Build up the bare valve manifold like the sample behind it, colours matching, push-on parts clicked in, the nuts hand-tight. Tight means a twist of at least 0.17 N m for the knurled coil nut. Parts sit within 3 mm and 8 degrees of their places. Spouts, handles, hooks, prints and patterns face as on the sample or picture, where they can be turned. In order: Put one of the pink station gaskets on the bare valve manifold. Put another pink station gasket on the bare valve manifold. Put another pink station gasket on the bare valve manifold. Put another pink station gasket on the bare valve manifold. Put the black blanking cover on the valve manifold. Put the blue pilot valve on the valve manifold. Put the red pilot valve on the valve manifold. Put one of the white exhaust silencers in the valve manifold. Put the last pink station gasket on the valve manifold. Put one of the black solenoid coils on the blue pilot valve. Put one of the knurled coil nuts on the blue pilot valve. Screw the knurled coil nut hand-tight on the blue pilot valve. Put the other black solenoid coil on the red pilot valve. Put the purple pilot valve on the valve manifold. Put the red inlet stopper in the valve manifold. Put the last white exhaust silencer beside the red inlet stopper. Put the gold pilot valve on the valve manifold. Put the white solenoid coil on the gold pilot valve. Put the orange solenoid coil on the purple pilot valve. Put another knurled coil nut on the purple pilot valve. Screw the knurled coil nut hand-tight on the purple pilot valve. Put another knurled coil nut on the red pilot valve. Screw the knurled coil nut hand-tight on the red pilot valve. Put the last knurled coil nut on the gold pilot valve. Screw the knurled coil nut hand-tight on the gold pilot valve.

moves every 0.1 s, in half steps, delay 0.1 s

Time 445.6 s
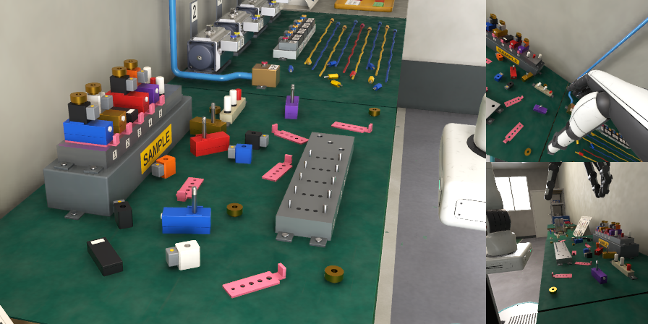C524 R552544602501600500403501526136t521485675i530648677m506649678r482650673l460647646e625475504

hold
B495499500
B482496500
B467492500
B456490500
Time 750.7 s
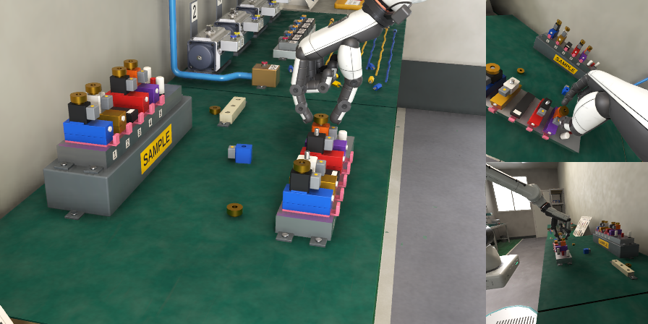C524 R536597522498600498403499524013t512542677i532590678m509563598r486559588l469558579e665495506

Rt497510499i503491499
Rt506512499i496488497
Rt510513498i493487496
Rt511509499i494490497
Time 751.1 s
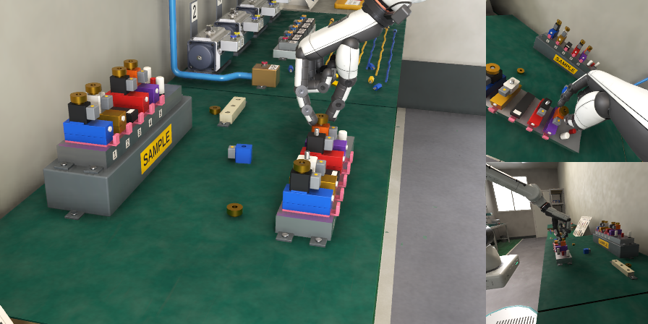C524 R536597522498600498403499524000t505551676i539580678m509563598r486559588l469558579e665495506

Rt512508499i495491497
Rt513508499i495491497
Rt513509498i494491496
Rt513510497i493491496
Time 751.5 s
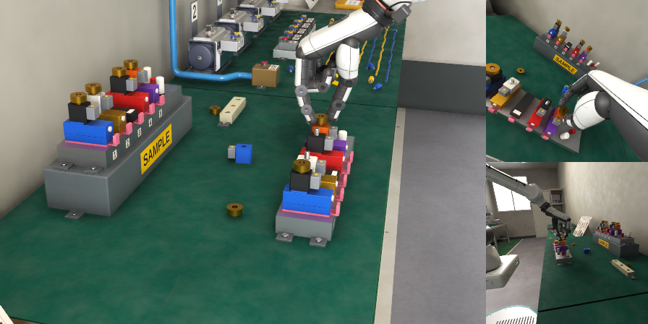C524 R536597522498600498403499524003t510549677i535582679m509563598r486559588l469558579e665495506

Rt513511496i493490495
Rt512512495i493488495
Rt510513495i494488495
Rt509514496
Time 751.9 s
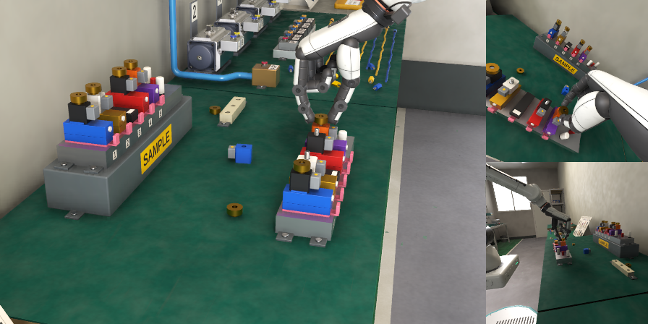C524 R536597522498600498403499524008t519546677i526586678m509563598r486559588l469558579e665495506

Rt502499500i497501500
Rt500496500i499504500
Rt499495499i500505500
Rt496497500i505503500
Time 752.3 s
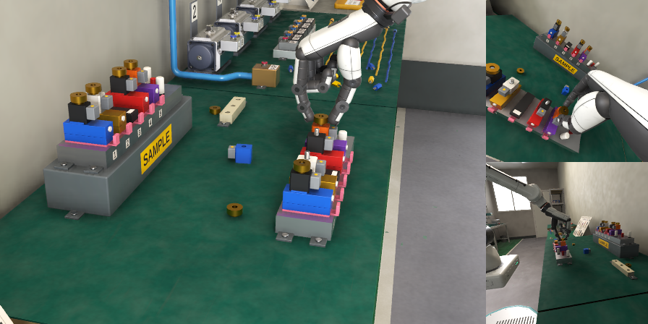C524 R536597522498600498403499524011t522544677i522588678m509563598r486559588l469558579e665495506

Rt489501500i511500500
Rt483506500i515495500
Rt484509500i514492500
Rt493509500i507491500
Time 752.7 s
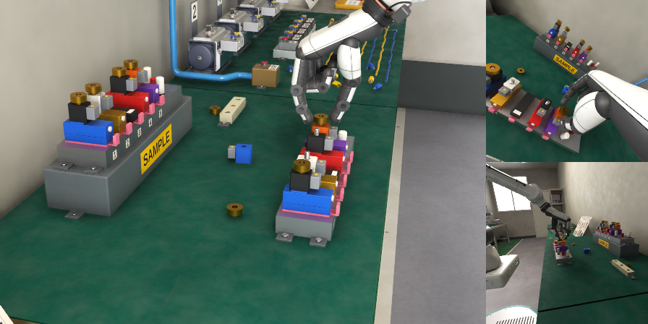C524 R536597522498600498403499524010t508544676i535588678m509563598r486559588l469558579e665495506

Rt503511499i499489498
Rt510513498i494487496
Rt512509499i494490497
Rt511507499
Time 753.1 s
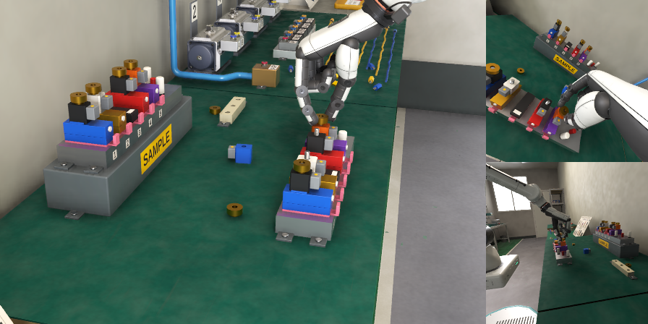C524 R536597522498600498403499524000t506553676i538579677m509563598r486559588l469558579e665495506

Rt511507499i494492497
Rt512508498i494491496
Rt512509497i493491496
Rt513510497i493490496
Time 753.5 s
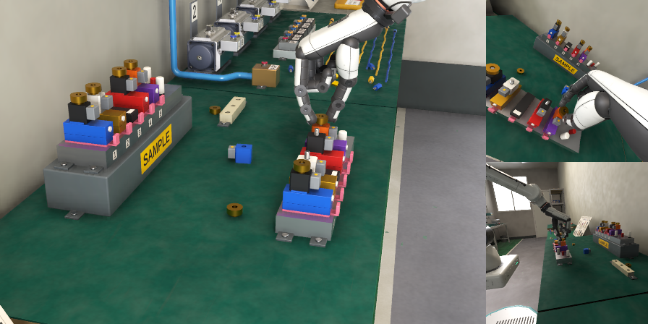C524 R536597522498600498403499524003t510549677i534583678m509563598r486559588l469558579e665495506

Rt513511496i493489496
Rt513512496i494488496
Rt512514495
Rt505500499i496500499
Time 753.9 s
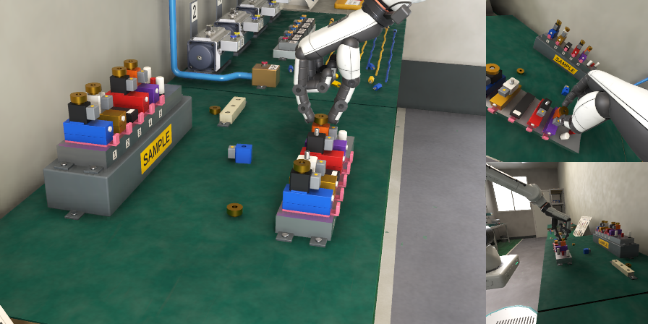C524 R536597522498600498403499524009t518545677i524586679m509563598r486559588l469558579e665495506

Rt503499499i499502499
Rt501496499i499504499
R502500499t498497500i502503500
Rt492499500i508501500
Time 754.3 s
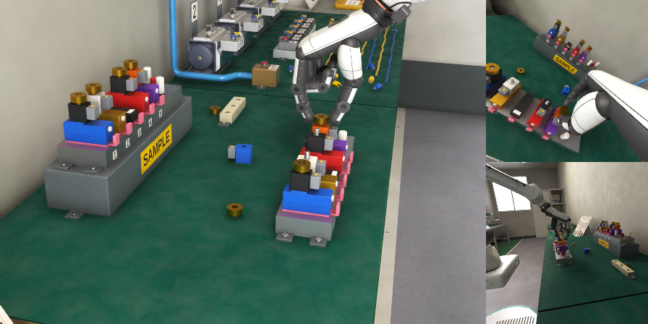C524 R536597522498600498403499524014t522542676i522590678m509563598r486559588l469558579e665495506

Rt485504500i514496500
Rt484509500i516493500
Rt489509500i510492500
Rt499511500i502490499
